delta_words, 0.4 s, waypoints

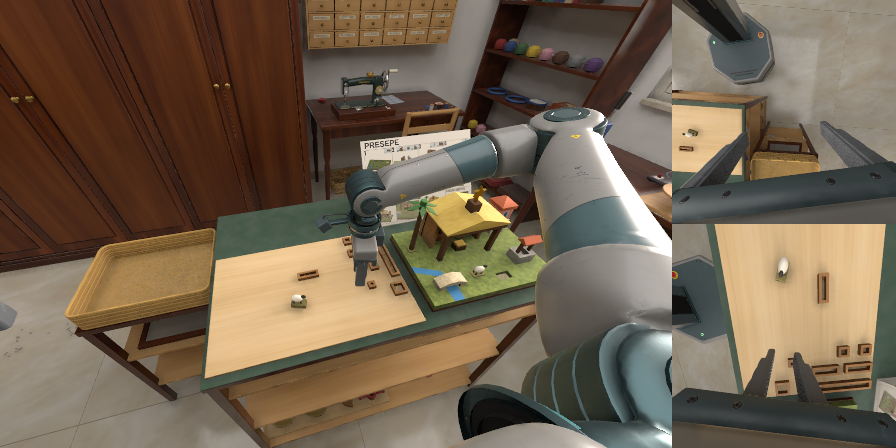R 60 547 421, 1 100 4, -3 -4 100, 33. L -468 300 135, 0 100 0, -89 0 -46, 128. Base. Head -27 41. Camera 1450, 0 66 75, 100 0 0

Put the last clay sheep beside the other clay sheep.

R left 162 down 27 near 29 tipnear 2 cw 6 tipleft 1 L left 1 B500500500
